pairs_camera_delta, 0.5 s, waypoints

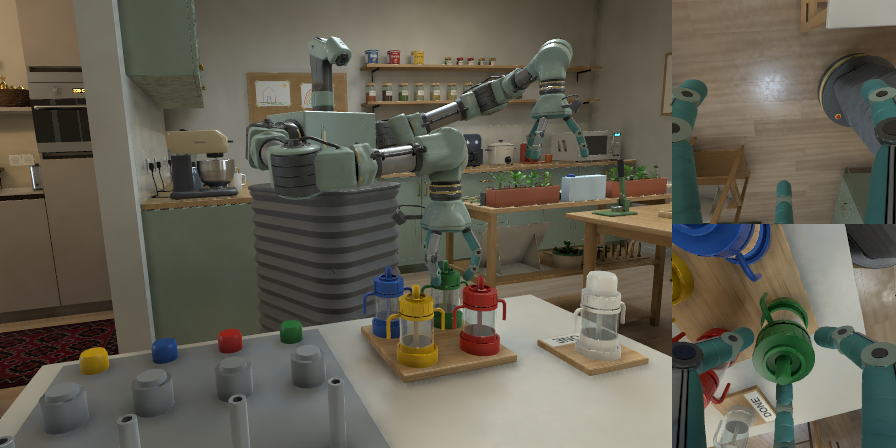R 217 98 880, 4 98 17, 62 -16 77, 64, tips 0 -39 147, 35 20 147, -34 20 147. L 558 -185 1163, 4 98 17, -73 14 -67, 142, tips 0 82 147, 71 -41 147, -71 -41 147. Base. Camera 373, -4 -98 -17

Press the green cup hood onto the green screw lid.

R: position x=-32 y=-48 z=-8 grip=-1 thumb thumb_x=+0 thumb_y=+0 thumb_z=+0 index index_x=+0 index_y=+0 index_z=+0 middle middle_x=+0 middle_y=+0 middle_z=+0 | L: position x=+0 y=+0 z=+0 rotation rx=+0.0 ry=+0.0 rz=-0.1 | base forward=+0 left=-1 turn_left=+0.0
